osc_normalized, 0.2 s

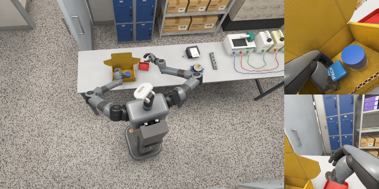R 626 -183 1080, 30 65 -70, 94 -31 12, 28, tips 17 24 123, 26 69 124, 6 69 124, -13 41 67. L 607 95 929, 0 3 -100, -98 20 1, 50, tips 17 -11 124, 26 -78 125, 6 -78 125, -13 -42 57. Base. Camera -316 195 2639, 35 -14 -93, -30 -95 3

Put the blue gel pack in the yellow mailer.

[0.000, 0.000, 0.000, 0.000, 0.000, 0.000, 0.42, 0.000, 0.000, 0.000, 0.000, 0.000, 0.000, 0.000, 0.000, 0.000, 0.000, 0.000, 0.000, -0.003, 0.000, -0.046, 0.000, 0.008, 0.000, 0.26, -0.003, 0.044, 0.004, 0.006, -0.018, 0.004, 0.000, -0.020, 0.010, -0.001, -0.006, 0.001, 0.000, 0.000, 0.000]
